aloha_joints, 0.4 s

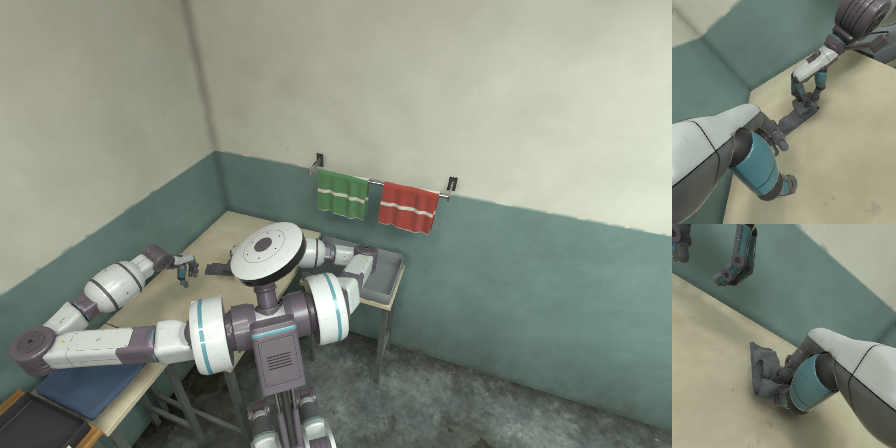R joints 100 38 -75 119 35 -47 43, 708 97 830, 27 30 -91, 63 66 41, 4, tips 21 39 154, 34 62 155, 6 67 155. L joints 140 85 -98 135 80 -60 26, 576 297 921, 0 0 -100, -89 46 0, 44, tips 22 -26 153, 30 -90 155, 6 -91 154. Torso joints 290. Base. Camera -735 39 2093, 77 -24 -59, -30 -95 1
[2.452, 1.482, -1.715, 2.357, 1.395, -1.045, 0.458, 0.37, 0.022, -0.026, 0.153, 0.030, -0.090, 0.155, 0.006, -0.091, 0.154, 1.749, 0.669, -1.312, 2.081, 0.617, -0.823, 0.756, 0.04, 0.021, 0.039, 0.154, 0.034, 0.062, 0.155, 0.006, 0.067, 0.155, 0.290, 0.000, 0.000, 0.000]

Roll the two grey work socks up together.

[2.452, 1.482, -1.715, 2.357, 1.395, -1.044, 0.458, 0.37, 0.021, -0.026, 0.153, 0.030, -0.091, 0.155, 0.006, -0.091, 0.154, 1.896, 0.629, -1.367, 2.017, 0.904, -0.944, 0.631, 0.00, 0.024, 0.069, 0.144, 0.029, 0.045, 0.148, 0.006, 0.057, 0.150, 0.290, 0.000, 0.000, 0.000]
